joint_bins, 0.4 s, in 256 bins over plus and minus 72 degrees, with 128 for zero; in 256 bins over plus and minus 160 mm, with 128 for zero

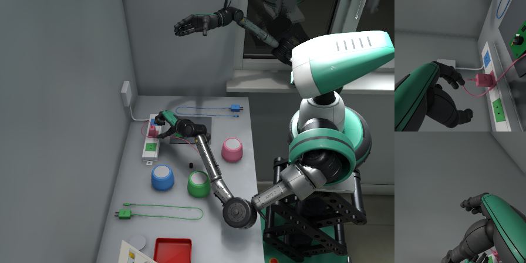R joints 61 65 -16 108 -80 43 -103, 551 -211 1289, 21 98 -4, 98 -21 0, 96, tips 15 -12 123, 21 106 124, 4 106 125, -13 107 122, -28 104 102. L joints 63 32 -56 103 28 -46 -15, 641 16 967, 75 7 -65, -32 91 -27, 48, tips 15 -16 124, 23 -78 125, 6 -78 125, -10 -41 66, -22 -39 59. Torso joints 216. Base. Camera 275 967 1962, 15 -69 -71, -98 -20 -1

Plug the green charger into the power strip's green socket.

128 128 128 128 128 128 128 255 128 128 128 128 128 128 128 128 128 128 128 128 128 128 128 117 136 150 130 129 120 160 126 128 128 128 128 128 128 128 128 128 128 128 128 128 128 128 128 128 128 128
